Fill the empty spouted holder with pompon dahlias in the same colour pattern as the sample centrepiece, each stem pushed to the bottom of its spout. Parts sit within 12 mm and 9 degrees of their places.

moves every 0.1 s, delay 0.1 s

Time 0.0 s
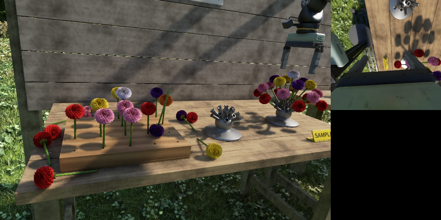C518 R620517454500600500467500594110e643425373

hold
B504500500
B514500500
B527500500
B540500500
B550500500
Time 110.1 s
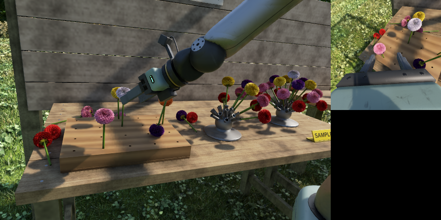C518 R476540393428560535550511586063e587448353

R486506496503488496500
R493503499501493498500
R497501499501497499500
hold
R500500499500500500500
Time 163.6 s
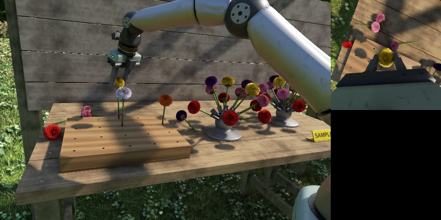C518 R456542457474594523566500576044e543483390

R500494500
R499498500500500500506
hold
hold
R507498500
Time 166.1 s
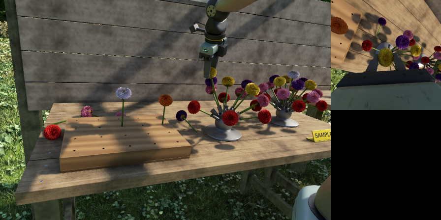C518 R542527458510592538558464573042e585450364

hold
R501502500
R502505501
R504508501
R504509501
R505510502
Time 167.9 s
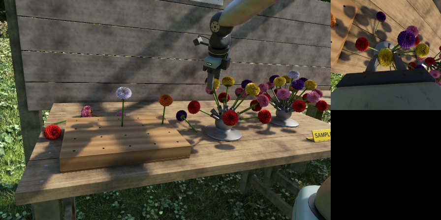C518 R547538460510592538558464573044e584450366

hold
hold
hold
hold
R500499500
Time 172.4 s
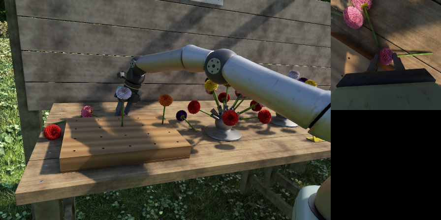C518 R456581473470595502557517580039e539514409

hold
R500500500500500500496
hold
R500498500
R500493500500500500506
R500487500
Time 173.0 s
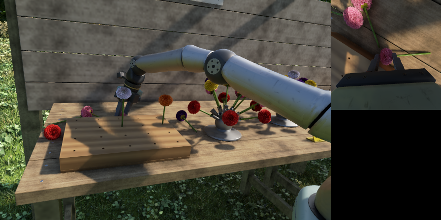C518 R456581473470595502557517580037e539515409

R500482500
R500479500500500500506
R500480500
R500484500
R500490500500500500506
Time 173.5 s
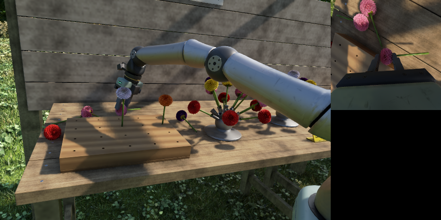C518 R456571473470595502557517580035e539513409

hold
hold
R500500500500500500506
hold
R504497501
R510492502500500500506
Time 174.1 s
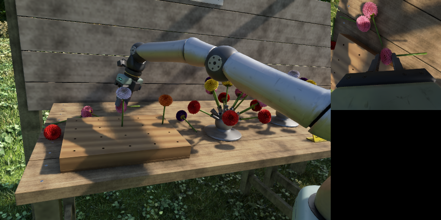C518 R456569473470595502557517580034e539512409

R520483503
R531474505
R539465503501499499500
R542460499502497498506
R542459493504495497500
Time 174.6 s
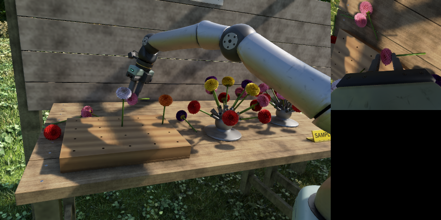C518 R469558475470595503557516581033e549495407

R542459489505493494500
R543460485506491492500
R542462482506489490506
R543464479505489487500
R545467477503488484500
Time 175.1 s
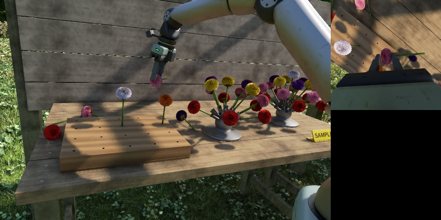C518 R493535469479597509545501589032e564471395

R547471476501487482500
R549475475498487480500
R549480475496488478500
R549485475494488477506
R549490474491487477500
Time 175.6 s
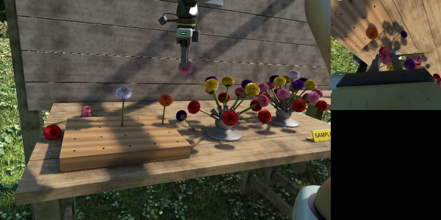C518 R520520456511599509521489597031e572459382

R548495474489487478500
R546499475487488478500
R545503475486488478500
R543507476485487478500
R541510476484487479500
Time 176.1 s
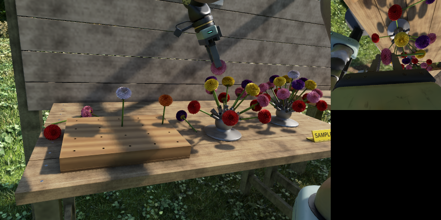C518 R547518442549587498494506600031e576455376

R538513477484487480500
R536517478483486480500
R534520480482486481500
R531523482482487482500
R526525485483487484500
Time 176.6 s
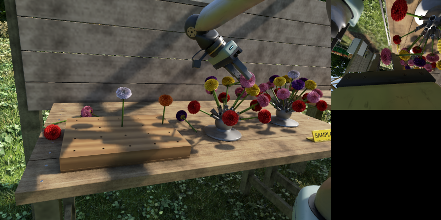C518 R568526430580560492478541589031e577454374

R519525490485488486500
R512520496488491490500
R505513501492494494500
R501507503496497497500
R499503502498499499500
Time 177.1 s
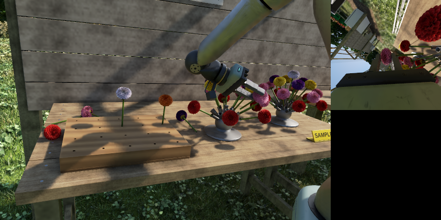C518 R578537426593538497475567570031e573458378

hold
R500500500
hold
R500501501
R499503503
R498505505
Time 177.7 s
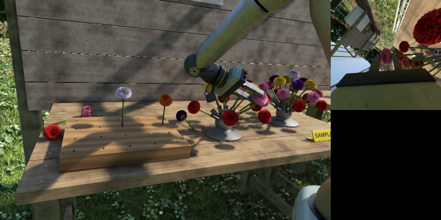C518 R578538427593537497475568569031e572458379

R498506506
R498507507
R497509509e497507511
R496511511
R497511512
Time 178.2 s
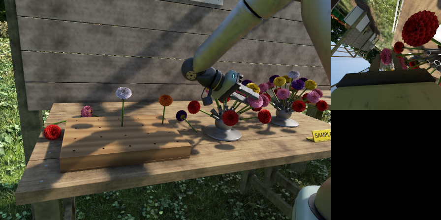C518 R576543431593537497475568569031e570461383

R497510510
R498506506
R499503503
hold
hold
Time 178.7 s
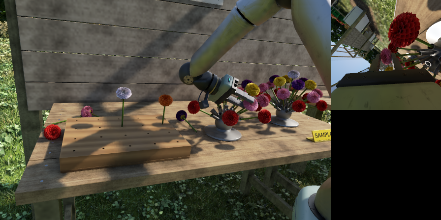C518 R575546435593537497475568569031e567465388

hold
R500500500500500500520
hold
hold
hold
hold
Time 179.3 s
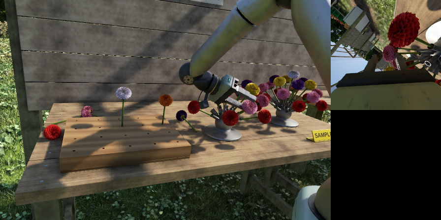C518 R575546435593537497475568569051e567465388

hold
R499499500
R498499500
R494498500
R488496500
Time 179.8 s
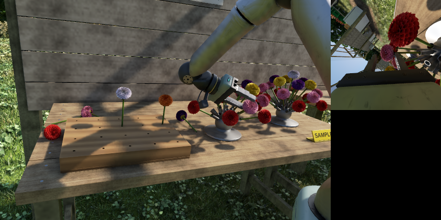C518 R575546435593537497475568569051e567465388

R480492500500499501500
R471488501500497503500
R462484501500495507500
R454480501501492512500
R450479503504492517500
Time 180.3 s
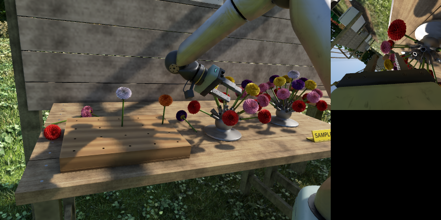C518 R558540435590544502466566567051e564465386

R450481507507495520500
R453485513511499520500
R457489517515503520500
R462495521518506519500
R467500526520509516500
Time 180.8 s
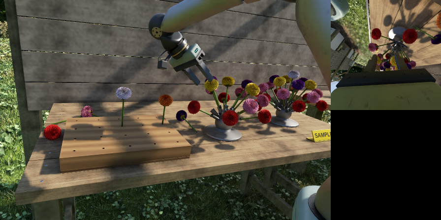C518 R532531440567572517444534576051e564462381

R471505530521511513500
R472511535521512511500
R474516539519510509500
R476523542515508507500
R478529543510505504500
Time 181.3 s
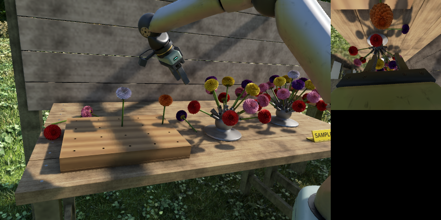C518 R517535457556577532457494590051e555470385

R482534543
R489539541
R497542539501499500500
R504542533
R511538526
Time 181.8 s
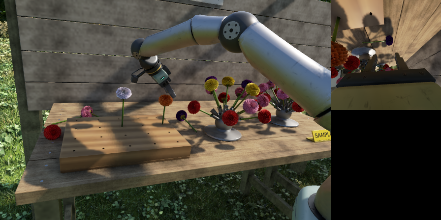C518 R509556481554576536461484591051e543491399

R512529518
R510518510500500500500
R506510504
R503504502
hold
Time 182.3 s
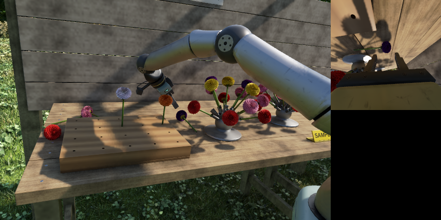C518 R513568488554576536461484591051e543499405

hold
hold
R504505503
R508512506500500500496
R512518510
R514522511500500500497e507508511
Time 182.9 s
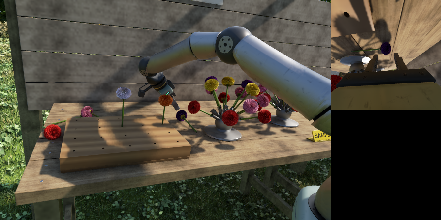C518 R516571490554576537461484591047e544500406

R515522511
R514518509
R510514506
R507511504
R504505502
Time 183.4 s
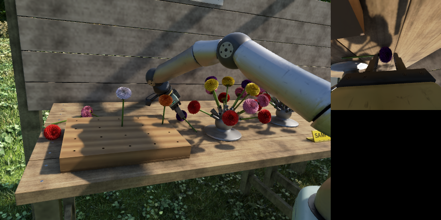C518 R522581495554576536461484591044e547503411

R501501501
hold
R500500500500501500496
hold
R500500500500500500496
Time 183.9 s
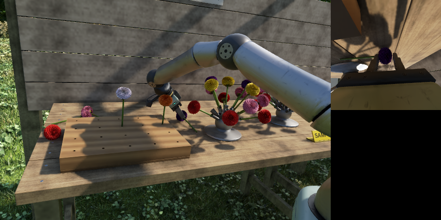C518 R523582495555576536462484591040e547504411

hold
hold
R500499500
R500496500500500500496
R500490500
R500484500
